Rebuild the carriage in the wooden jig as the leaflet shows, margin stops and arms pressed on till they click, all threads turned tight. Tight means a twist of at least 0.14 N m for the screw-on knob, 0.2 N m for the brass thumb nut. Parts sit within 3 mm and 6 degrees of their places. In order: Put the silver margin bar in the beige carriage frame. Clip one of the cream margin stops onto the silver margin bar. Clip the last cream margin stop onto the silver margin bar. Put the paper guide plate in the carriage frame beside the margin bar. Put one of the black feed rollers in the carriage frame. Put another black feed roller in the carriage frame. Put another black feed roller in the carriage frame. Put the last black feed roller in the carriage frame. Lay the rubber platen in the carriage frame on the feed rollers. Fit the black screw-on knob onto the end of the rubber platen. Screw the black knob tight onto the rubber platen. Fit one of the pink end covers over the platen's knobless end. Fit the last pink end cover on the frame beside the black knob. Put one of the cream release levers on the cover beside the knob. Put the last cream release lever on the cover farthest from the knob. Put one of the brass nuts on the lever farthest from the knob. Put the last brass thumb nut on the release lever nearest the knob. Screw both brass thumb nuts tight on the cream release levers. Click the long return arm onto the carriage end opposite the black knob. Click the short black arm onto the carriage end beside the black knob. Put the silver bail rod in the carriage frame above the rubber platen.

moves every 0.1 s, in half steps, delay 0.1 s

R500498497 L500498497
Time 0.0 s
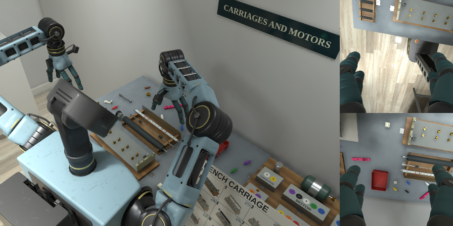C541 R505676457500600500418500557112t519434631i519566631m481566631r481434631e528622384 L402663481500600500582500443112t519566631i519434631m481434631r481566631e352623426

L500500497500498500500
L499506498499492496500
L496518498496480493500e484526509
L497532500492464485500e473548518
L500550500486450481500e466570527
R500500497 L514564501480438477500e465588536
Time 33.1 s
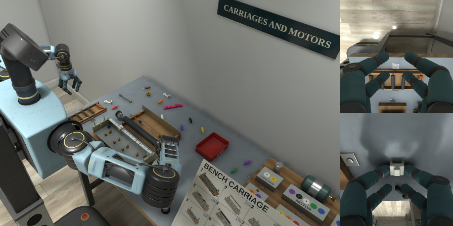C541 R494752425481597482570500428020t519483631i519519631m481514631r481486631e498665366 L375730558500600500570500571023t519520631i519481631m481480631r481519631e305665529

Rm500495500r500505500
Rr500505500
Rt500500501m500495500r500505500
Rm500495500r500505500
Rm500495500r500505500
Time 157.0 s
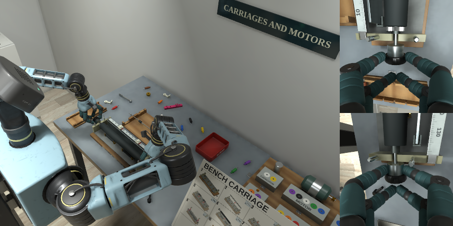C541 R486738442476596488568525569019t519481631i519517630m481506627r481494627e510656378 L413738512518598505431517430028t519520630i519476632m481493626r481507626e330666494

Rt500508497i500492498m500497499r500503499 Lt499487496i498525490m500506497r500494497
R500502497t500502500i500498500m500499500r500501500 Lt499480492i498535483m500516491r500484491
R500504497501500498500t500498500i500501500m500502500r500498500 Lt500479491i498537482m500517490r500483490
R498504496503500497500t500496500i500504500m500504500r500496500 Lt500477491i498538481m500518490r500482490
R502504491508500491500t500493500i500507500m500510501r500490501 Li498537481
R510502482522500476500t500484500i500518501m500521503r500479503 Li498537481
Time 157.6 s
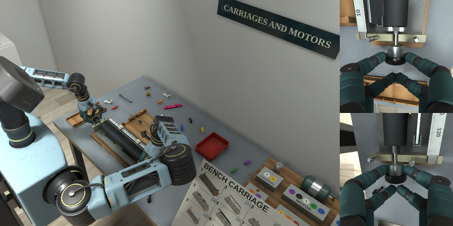C541 R485738442477597489568524569025t519478631i519520630m481509628r481491628e510656378 L413738512518598505431517430026t519519630i519477631m481495626r481505626e330666494

R516500474536500462500t500489500i500519500m500520503r500480503 Li498537481
R509498476545500454500t500494500i500513500m500516502r500484502 Li498537481
R500496484544500459500i500502500m500509501r500491501 Li498537481
R495498493530498473500i500497501e504482473 Lt500478491i498537481
Re503498487 Li498537481
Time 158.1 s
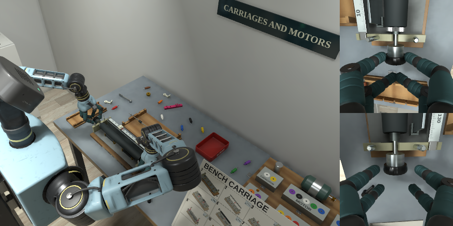C541 R488739438503599514570488570053t519466631i519536631m481531631r481469631e512648368 L413738512518598506431517430026t519519630i519477631m481495626r481505626e330666494

R498500499i500498500 Li498538481
Rm500501500r500499500 Li498537481
Li498537481
Rt500503500i500498500m500498500r500502500 Li498537481
Rt500512500i500488500m500488500r500512500 Li498537481
Rt500512500 Li498537481
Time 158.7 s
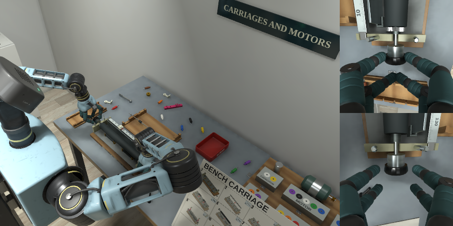C541 R488739439506598518569483570050t519467631i519533631m481532631r481468631e512648367 L413738512518598506431517430026t519519630i519477631m481495626r481505626e329666494

Rt500512500i500488500m500488500r500512500 Li498537481
R501498498499500502500t500503499i500496499m500497499r500503499 Li498537481
Rt500510496i500483494m500487495r500513495 Li498537481
R500500500t500518492i500471487m500477489r500523489 Li498537481
R498500499499500502500t500521491i500469486m500476488r500524488 Li498537481
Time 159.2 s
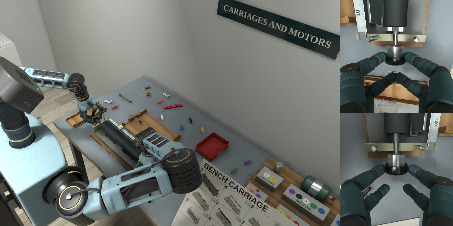C541 R488739439506598517569484571034t519475631i519525631m481519630r481481630e512649367 L413738512518598506431517430026t519519630i519477631m481495626r481505626e329666494

R498498499497500503500t500520493i500472489m500486494r500514494 Li498537481
R500498500488500511500t500513497i500482495m500501502r500499502 Li498537481
R503498503475502524500t500512497i500483495m500503502r500497502 Li498538481
R505500504464502535500i500484495 Li498538481
R505500504459500541500 Li498538481
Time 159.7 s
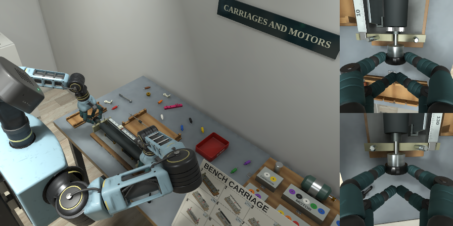C541 R488739439501599511570491571032t519476631i519524631m481507626r481493626e512650368 L413738512518598505431517430026t519519630i519477631m481495626r481505626e330666494

R502500504469500534500i500484495 Li498538480
R500498503482500522500t500516495i500481494m500496498r500504498 Li498538480
R497498500t500518494i500478493m500493497r500507497 Li498538480
Rt500520493i500475491m500491496r500509496 Li498538480
Rt500522492i500472489m500489495r500511495 Li498538480
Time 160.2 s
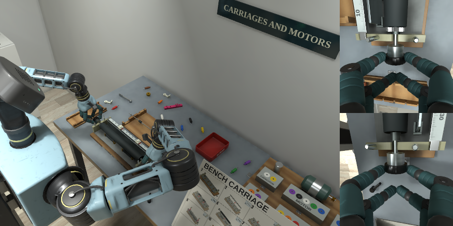C541 R488739439480598492569520570031t519476631i519523630m481507626r481493626e512655374 L413738512518598505431516430026t519519629i519477632m481495626r481505626e330666494

Rt500523491i500469487m500487493r500513493 Li498538480
R497500500495500503500i500468486 Li498538480
R500502503483500515500 Li498538480
R500502503475500524500 Li498538480
R499502504 Li498538480
R497502503488500511500 Li498539480
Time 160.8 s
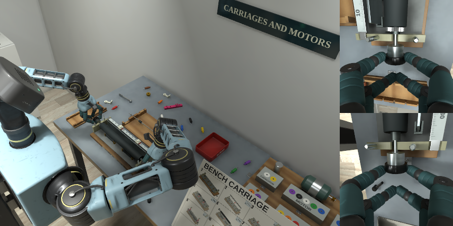C541 R489739439472595484567532567030t518477631i519523630m481506626r481494626e510659378 L413738512518598505431516430026t519519629i519476632m481495626r481505626e330666494

Li498538480
Li498538480
Li498539480
R498500499500500500500 Lt500479492i498539480
Li499539480
Li499539480
Li499539479
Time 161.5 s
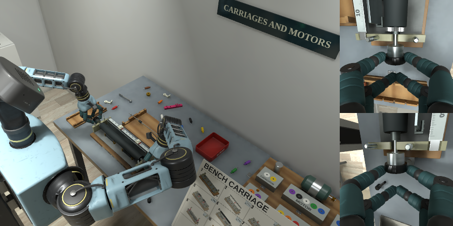C541 R489739439469593481566535566030t518477631i519523630m481506626r481494626e510659378 L413738512518598505431516430026t519519629i519476632m481495626r481505626e330666494

Rt501523491i499469487 Li499539479
R498500499500500500500 Li499539479
Lm500517489r500483489
Rm500488493r500512493 Lm500516489r500484489
Rr500511493
Rt500515496i500481494m500494496r500506496 Lt500487496i500525490m500509494r500491494
R497500500501500498500t500503499i500497499m500501499r500499499 L500502500499500502500t500498499i500504499m500499499r500501499
R494500501504500495500t500498500i500502500m500504500r500496500 L500502500497500503500t500502500i500498500m500495501r500505501
R496500499505500494500t500496500i500504500m500506501r500494501 Lt500504500i500497500m500493501r500507501
R496500499508500491500t500493500i500507501m500514503r500486503 L500502500499500502500t500508501i500493500m500486503r500514503
R497500497513500485500t500492500i500508501m500518504r500482504 Lt499511501i500492499m500482504r500518504
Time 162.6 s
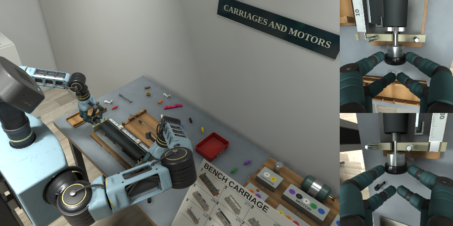C541 R488739439471594483566533567036t518474631i519526630m481509626r481491626e510659377 L413738512517599504431514430031t519522629i519474632m481491626r481509626e330666494

R498492496517500483500t500497500i500506501m500517504r500483504 L497494497t499510501i500497499m500483503r500517503
R502476494513500487500t500501500i500501500m500512503 L495476496t499503501m500488503r500512503
R506452489508500494500i500498500r500493502 L495450493i500502500
R509424476504500495500 L499422492
R512402460504500493500 L515410481500498503500t500499500
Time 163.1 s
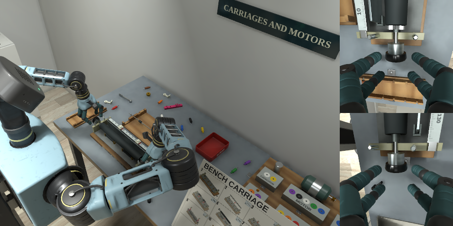C541 R489734439479597491569521570045t518470631i519531631m481529631r481471631e512653371 L412733512516599503431514429045t518531631i519469631m481470631r481529631e329665494

R511384445503500490500e504442429 L545422457499498504500r500501500
R509376435504500488500e499438419 L580446431498496506500
R510372428504500488500e494442412 L601472414498496506500
R508372427504500485500 L609488408498496506500
R508372427504500485500 L609496408498496506500e627486531
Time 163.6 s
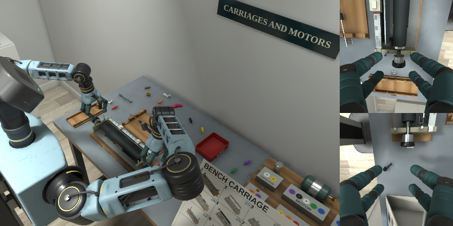C541 R491712429486599495570513570044t518470631i519530631m481530631r481470631e512643358 L422721503513599503432512428044t518530631i519470631m481470631r481530631e339663498

R508372427504500485500 L607500407498494506500
R508372427503502487500 L607500407498494506500
R508376429503502487500e480476432 L608500405498494506500
R505388437502502488500e480478445 L608500405498494506500
R503410448501500493500e483482460 L607502407
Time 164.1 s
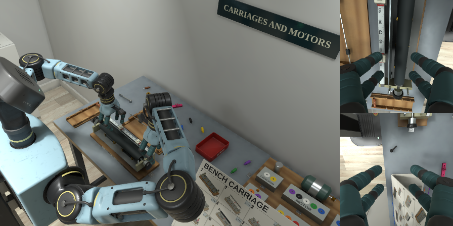C541 R493683413498600500572502570044t518470631i519530631m481530631r481470631e508636337 L448721482507600502434506425044t518530631i519470631m481470631r481530631e373660502

R500446469 L607502407497494503500
R500474484 L609500408497496503500
L609500408496494505500
L607500410499496504500
L606502408499496504500
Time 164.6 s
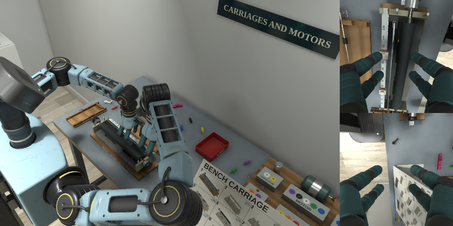C541 R494674408500600500571500570044t518470631i519530631m481530631r481470631e507635334 L468721465503600501437503423044t518530631i519470631m481470631r481530631e396660494

L602500413499496502500
L592500422499496502500
L571500439
L543500463
hold
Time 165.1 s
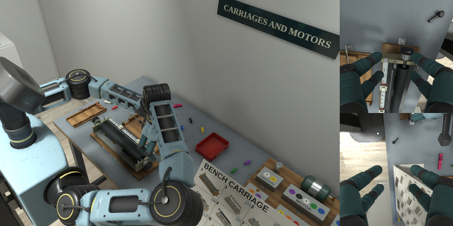C541 R494674407500600500572500570044t518470631i519530631m481530631r481470631e507635334 L490721446499600500439499421044t518530631i519470631m481470631r481530631e420662473

hold
hold
hold
hold
hold
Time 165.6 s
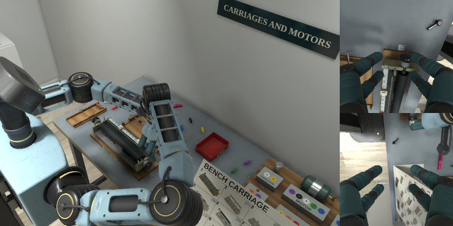C541 R494674408500600500572500570044t518470631i519530631m481530631r481470631e507635334 L492721445500600500439500421044t518530631i519470631m481470631r481530631e420662472

hold
R495498503
hold
hold
hold
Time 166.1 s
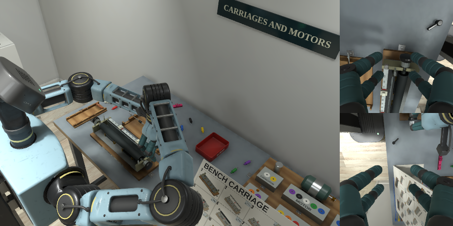C541 R494674408500600500572500570044t518470631i519530631m481530631r481470631e507635334 L492721445500600500439500421044t518530631i519470631m481470631r481530631e420662473

hold
B501499500
B506493500
B514483500
B523472500
B531464499
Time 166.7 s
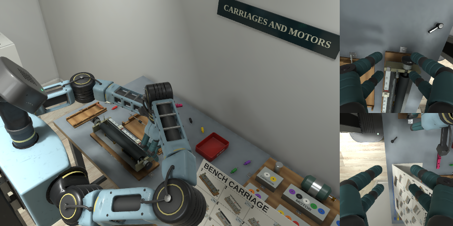C541 R498674408501600500571500570044t518470631i519530631m481530631r481470631e511635334 L496721445500600500439500421044t518530631i519470631m481470631r481530631e424662472

B537457499
B541451499
B543448499
B544448499
B542450499
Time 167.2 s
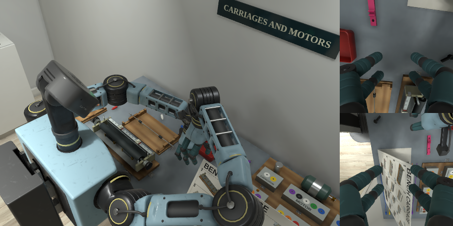C541 R534674404500600500572500570044t518470631i519530631m481530631r481470631e546635331 L532721442500600500439500421044t518530631i519470631m481470631r481530631e460662469

B539454499
B533460499
B527468499
B519477499
B511487500
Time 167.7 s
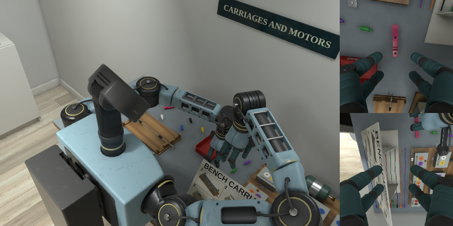C541 R559675402500600500572500569044t518470631i519530631m481530631r481470631e571634328 L557722439500600500438500421044t518530631i519470631m481470631r481530631e485662468

hold
hold
hold
hold
hold
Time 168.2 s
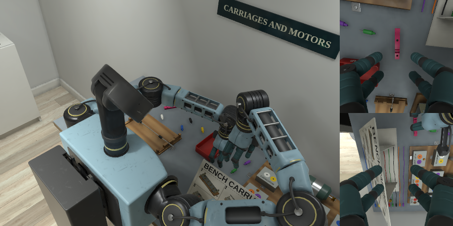C541 R559674402500600500572500570044t518470631i519530631m481530631r481470631e572634328 L557721440500600500439500421044t518530631i519470631m481470631r481530631e486662467

L497530500t500495500i500504500m500505500r500495500
L490558502t500494499i500509498m500509498r500491498
L485592506t500496500i500504500m500504500r500496500
L485608506t500492498i500513497m500512497r500488497
L486610504t500500501i500499501m500499501r500501501
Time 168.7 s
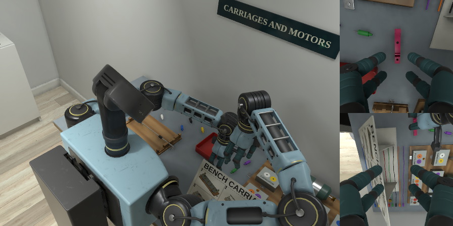C541 R560674402500600500572500569044t518470631i519530631m481530631r481470631e572634328 L557732440500600500439500421033t518525631i519476630m481476631r481525630e486666468

L490596502
L493562502m500495501
L494530501
hold
hold
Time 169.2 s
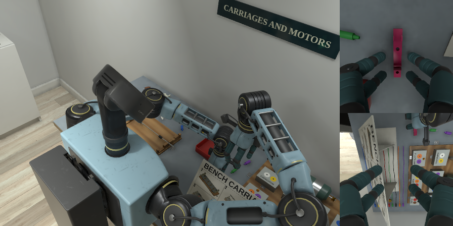C541 R560674402500600500572500569044t518470631i519530631m481530631r481470631e572635328 L556747440500600500439500421034t518525631i519475631m481475631r481525631e486674467

hold
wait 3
L497496500
hold
hold
hold
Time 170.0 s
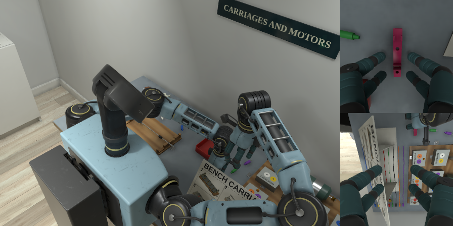C541 R560674402500600500572500569044t518470631i519530631m481530631r481470631e572635328 L555747440500600500439500421034t518525631i519475631m481475631r481525631e486674467

L493518499500498500500t500494500i500506500m500505500r500495500
L489534501
L489540501t500494500r500495500
L493532502t500494500i500506500m500505500r500495500
L496520499t500494500i500506500m500505500r500495500
Lt500494500i500506500r500495500
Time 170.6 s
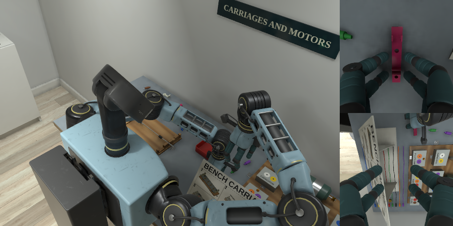C541 R560674402500600500572500569044t518470631i519530631m481530631r481470631e572634328 L554753441500600500439500421019t518517632i519482631m481481631r481519631e485677466

Lt500494500i500506500m500505500r500495500
Lt500494499i500501499m500505500r500495500
Lt500499499i500501499r500495500
Lt500493498i500509497m500506498r500493498
Lt500484493i500525489m500521490r500479490
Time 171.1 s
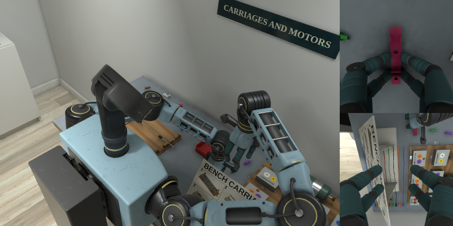C541 R560674402500600500572500569044t518470631i519530631m481530631r481470631e572635328 L554753440500600500439500421013t518514632i519484631m481485631r481514632e485678466

L499504502t500475487i500536479m500533480r500467479
Lt501473484i500538475m500536476r500464475
L499502502m500535477r500465476
L499488502t500474485i500537476r500466477
L496472502
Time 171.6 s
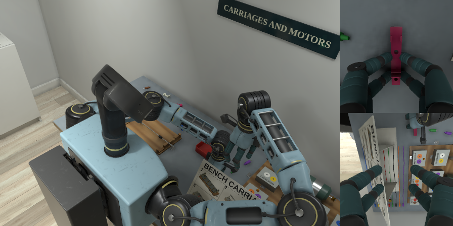C541 R560674402500600500572500569044t518470631i519530631m481530631r481470631e572635328 L554753440500600500439500421009t519512631i519487631m481487630r481512631e485678466

L487444507500494500500
L470426512500490500500
L439426528500482500500
L411438541500476500500
L388456553500472500500
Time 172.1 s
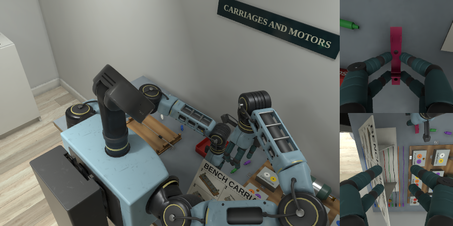C541 R560674402500600500572500569044t518470631i519530631m481530631r481470631e572634328 L551743442500600500443500418009t518512631i519487631m481487630r481512630e482672472

L378466559500468500500
L375472559499466502500
L374474558499464502500
L374476558499462504500
L373476559500462503500
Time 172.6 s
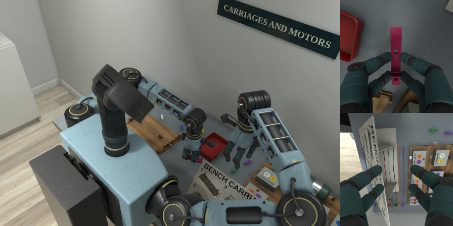C541 R560674402500600500572500569044t518470631i519530631m481530631r481470631e572635328 L527736454501600500463501407009t518512631i519487631m481487630r481512630e460666490

L373476559500460503500
L374476558499460502500
L375476559499458502500
L375476559500456503500
L374476558500456503500t500475487
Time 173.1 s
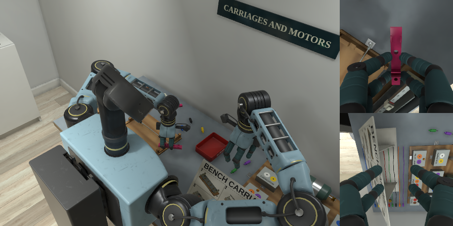C541 R560674402500600500572500569044t518470631i519530631m481530631r481470631e572635328 L501731466501600500490500400009t518512631i519487631m481487630r481512630e432664498

L374474558500456503500
L375474556500458503500
L377476557500458503500
L377476557500458503500
L375476559500458503500
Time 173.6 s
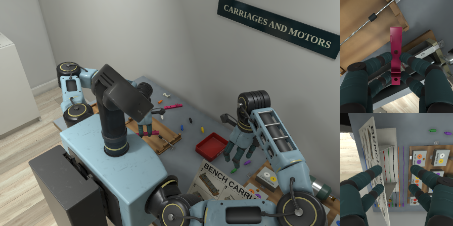C541 R560674402500600500572500569044t518470631i519530631m481530631r481470631e572635328 L476725478501600500521500402009t518512631i519487631m481487630r481512630e400664491

L374476558500458503500
L374476558500460503500e400518401
L375474556500462503500e416522404
L377476557499464502500e427524405
L377476557499466502500e445524412
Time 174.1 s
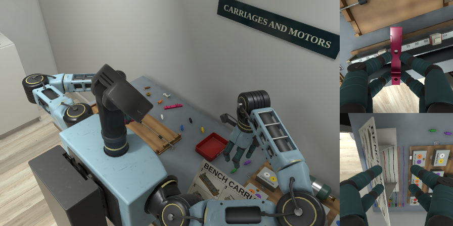C541 R559674402500600500572500569044t518470631i519530631m481530631r481470631e572635328 L447720492501600500551500414009t518512631i519487631m481487630r481512630e373668468

L375480559500468503500
L377490557502470501500
L383508552502472501500
L413536538502480501500
L448556520500486503500e490502477
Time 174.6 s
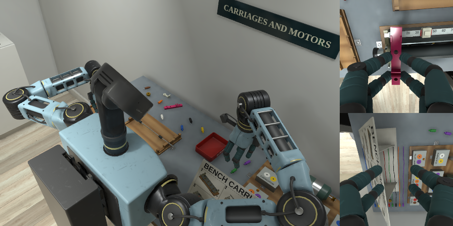C541 R559674402500600500572500569044t518470631i519530631m481530631r481470631e572634328 L425718503501600499567499426009t518512631i519487631m481487630r481512630e366670455

L479550506e496504492
L492530501
hold
hold
L500498497
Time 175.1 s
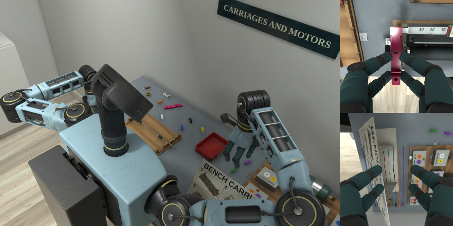C541 R560674402500600500572500569044t518470631i519530631m481530631r481470631e572634328 L418726506500600499572499430009t518512631i519487631m481487630r481512630e365671452

hold
hold
hold
L503498497m500535476r500465476
hold
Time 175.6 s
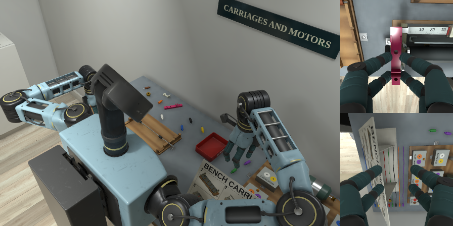C541 R560674402500600500572500569044t518470631i519530631m481530631r481470631e572634328 L418726506500600499572500430009t518512631i519487631m481487630r481512630e365671452

hold
hold
hold
L501498496
L505500494
L510500490503500500500
